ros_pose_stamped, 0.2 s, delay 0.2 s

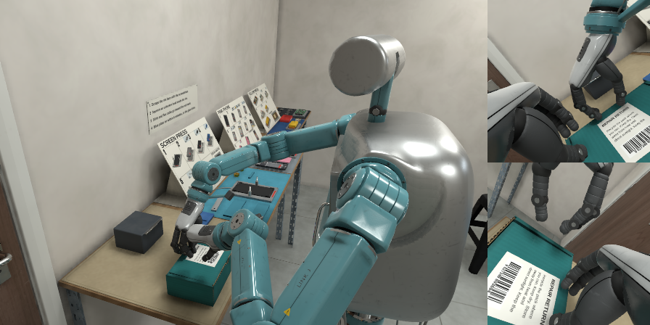R 504 83 89, 0 0 -100, 23 97 0, 36, tips 12 22 125, 21 72 125, 4 73 126. L 436 158 135, 26 -20 -94, -96 2 -27, 21, tips 15 -29 124, 21 -64 126, 5 -64 125. Base. Camera 109 790 702, 29 -87 -39, -95 -33 3
right_pose: {position: {x: 0.5040, y: 0.0831, z: 0.0892}, orientation: {x: -0.118, y: -0.993, z: -0.001, w: 0.000}}
right_gripper: {position: 0.0361}
right_thumb: {thumb_x: 0.0124, thumb_y: 0.0216, thumb_z: 0.1247}
right_index: {index_x: 0.0212, index_y: 0.0720, index_z: 0.1249}
right_middle: {middle_x: 0.0043, middle_y: 0.0734, middle_z: 0.1259}
left_pose: {position: {x: 0.4363, y: 0.1576, z: 0.1354}, orientation: {x: -0.681, y: 0.713, z: -0.166, w: 0.024}}
left_gripper: {position: 0.0208}
left_thumb: {thumb_x: 0.0154, thumb_y: -0.0285, thumb_z: 0.1241}
left_index: {index_x: 0.0208, index_y: -0.0641, index_z: 0.1256}
left_middle: {middle_x: 0.0046, middle_y: -0.0645, middle_z: 0.1250}
base: {forward: 0.0000, left: 0.0000, turn_left: 0.000}

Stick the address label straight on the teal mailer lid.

right_pose: {position: {x: 0.4746, y: 0.0833, z: 0.0948}, orientation: {x: -0.068, y: -0.998, z: -0.001, w: -0.001}}
right_gripper: {position: 0.0366}
right_thumb: {thumb_x: 0.0144, thumb_y: 0.0206, thumb_z: 0.1247}
right_index: {index_x: 0.0212, index_y: 0.0716, index_z: 0.1254}
right_middle: {middle_x: 0.0043, middle_y: 0.0724, middle_z: 0.1259}
left_pose: {position: {x: 0.4512, y: 0.2105, z: 0.1526}, orientation: {x: -0.562, y: 0.816, z: -0.112, w: 0.072}}
left_gripper: {position: 0.0209}
left_thumb: {thumb_x: 0.0153, thumb_y: -0.0289, thumb_z: 0.1241}
base: {forward: -0.0001, left: -0.0001, turn_left: 0.000}
